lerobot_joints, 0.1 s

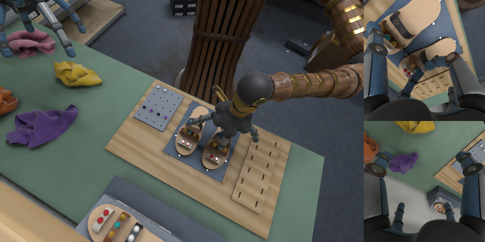R joints 93 92 -68 109 95 -95 -43, 555 -607 351, 28 1 -96, 47 87 14, 195, tips 0 -110 179, 109 0 179, 0 109 179, -109 0 179. L joints 22 80 -84 94 80 -96 64, 680 -14 125, 0 0 -100, -99 13 0, 12, tips 0 15 162, 131 0 170, 0 -16 162, -130 0 170. Torso joints 266. Camera 945 -174 743, -42 0 -91, -13 99 6
{"right_j1.pos": 93.2, "right_j2.pos": 92.0, "right_j3.pos": -67.6, "right_j4.pos": 109.4, "right_j5.pos": 95.0, "right_j6.pos": -94.6, "right_j7.pos": -43.4, "right_grip.pos": 100, "right_thumb_x.pos": 0.0, "right_thumb_y.pos": -109.6, "right_thumb_z.pos": 178.9, "right_index_x.pos": 109.4, "right_index_y.pos": 0.0, "right_index_z.pos": 179.0, "right_middle_x.pos": 0.0, "right_middle_y.pos": 109.4, "right_middle_z.pos": 179.0, "right_ring_x.pos": -109.4, "right_ring_y.pos": 0.0, "right_ring_z.pos": 179.0, "left_j1.pos": 21.7, "left_j2.pos": 79.8, "left_j3.pos": -83.9, "left_j4.pos": 94.3, "left_j5.pos": 79.9, "left_j6.pos": -96.3, "left_j7.pos": 64.0, "left_grip.pos": 6, "left_thumb_x.pos": 0.0, "left_thumb_y.pos": 15.5, "left_thumb_z.pos": 162.5, "left_index_x.pos": 131.0, "left_index_y.pos": 0.0, "left_index_z.pos": 169.7, "left_middle_x.pos": 0.3, "left_middle_y.pos": -15.8, "left_middle_z.pos": 162.1, "left_ring_x.pos": -129.5, "left_ring_y.pos": 0.0, "left_ring_z.pos": 169.6, "t1.pos": 265.7}

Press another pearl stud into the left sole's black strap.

{"right_j1.pos": 93.2, "right_j2.pos": 92.0, "right_j3.pos": -67.6, "right_j4.pos": 109.3, "right_j5.pos": 95.0, "right_j6.pos": -94.6, "right_j7.pos": -43.4, "right_grip.pos": 100, "right_thumb_x.pos": 0.0, "right_thumb_y.pos": -109.6, "right_thumb_z.pos": 178.9, "right_index_x.pos": 109.4, "right_index_y.pos": 0.0, "right_index_z.pos": 179.0, "right_middle_x.pos": 0.0, "right_middle_y.pos": 109.4, "right_middle_z.pos": 179.0, "right_ring_x.pos": -109.4, "right_ring_y.pos": 0.0, "right_ring_z.pos": 179.0, "left_j1.pos": 22.4, "left_j2.pos": 79.6, "left_j3.pos": -84.0, "left_j4.pos": 94.3, "left_j5.pos": 79.8, "left_j6.pos": -96.7, "left_j7.pos": 63.2, "left_grip.pos": 4, "left_thumb_x.pos": 0.0, "left_thumb_y.pos": 14.4, "left_thumb_z.pos": 161.8, "left_index_x.pos": 136.6, "left_index_y.pos": 0.0, "left_index_z.pos": 165.1, "left_middle_x.pos": 0.2, "left_middle_y.pos": -13.5, "left_middle_z.pos": 160.8, "left_ring_x.pos": -129.2, "left_ring_y.pos": 0.0, "left_ring_z.pos": 169.9, "t1.pos": 265.7}
